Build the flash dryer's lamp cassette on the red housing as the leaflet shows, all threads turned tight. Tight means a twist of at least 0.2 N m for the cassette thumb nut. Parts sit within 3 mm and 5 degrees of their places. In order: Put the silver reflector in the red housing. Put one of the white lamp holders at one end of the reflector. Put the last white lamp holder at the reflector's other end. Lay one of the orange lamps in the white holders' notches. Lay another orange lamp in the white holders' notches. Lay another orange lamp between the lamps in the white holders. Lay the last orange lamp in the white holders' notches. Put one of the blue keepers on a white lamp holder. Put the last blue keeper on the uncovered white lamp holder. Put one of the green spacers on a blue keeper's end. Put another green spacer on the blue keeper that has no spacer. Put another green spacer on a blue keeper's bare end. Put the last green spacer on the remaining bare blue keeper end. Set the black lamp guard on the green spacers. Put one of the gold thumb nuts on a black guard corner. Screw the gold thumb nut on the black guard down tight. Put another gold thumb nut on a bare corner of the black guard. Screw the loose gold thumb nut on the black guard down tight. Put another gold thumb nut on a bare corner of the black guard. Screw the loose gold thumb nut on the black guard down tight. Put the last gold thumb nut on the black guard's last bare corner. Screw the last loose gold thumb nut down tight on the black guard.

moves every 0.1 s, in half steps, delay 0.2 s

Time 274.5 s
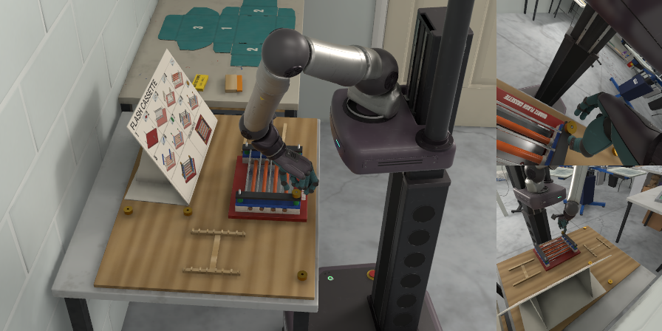C539 R534809597500600500599500485039t515520624i524574625m507574625r490540566l478539559e522682557

R502500501500454500500
R501500502500454500500
R501500502500454500500
R501498502500454500500
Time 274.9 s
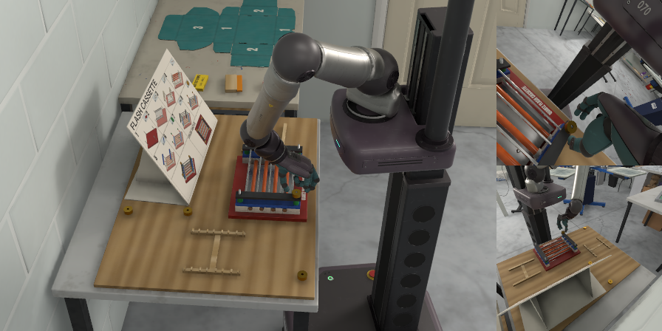C539 R533809597500600500599500512039t515520624i524574625m507574625r490540566l478539559e528682551

R502498501498454501500
R502498501498454501500
R501500504500454500500
R501500502500456500500
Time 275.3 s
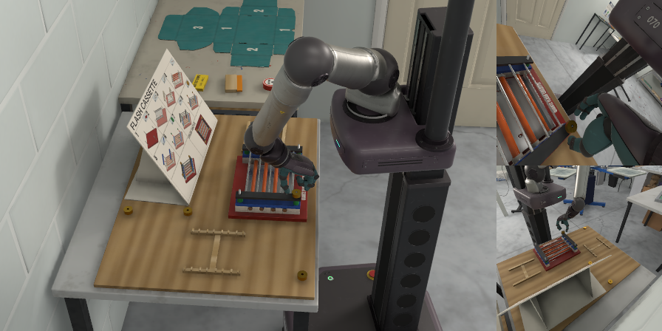C539 R533809597500600500593500538039t515520624i524574625m507574625r490540566l478539559e533682547

R501508502500466500500
R501516502500478500500
R503522503
R501526502
